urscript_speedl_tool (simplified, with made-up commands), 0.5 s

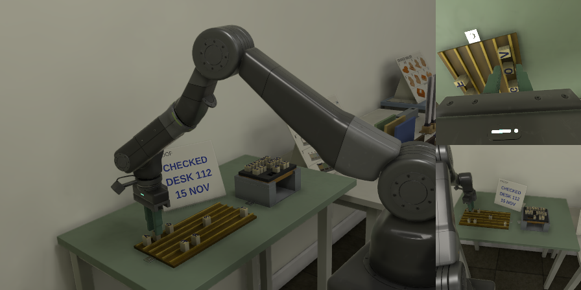R -206 563 1083, 0 100 0, -63 0 78, 27. Base. Camera 609, -2 30 95, 100 6 0

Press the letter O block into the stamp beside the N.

speedl(in_tool([0.001, 0.000, 0.012, 0.00, 0.00, 0.00]), a=5)
rq_move(255)
set_base([0.000, 0.000, 0.000])
